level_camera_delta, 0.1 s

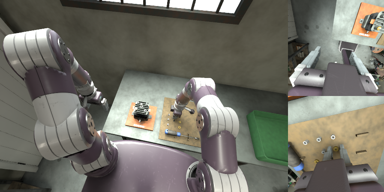R 226 898 419, 0 100 0, 21 0 98, 26. L -251 637 347, 0 100 -1, 98 0 -20, 94. Base. Camera 1721, 0 84 55, 100 0 0

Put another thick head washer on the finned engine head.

R500500500500500500474 L500500500 B500500500
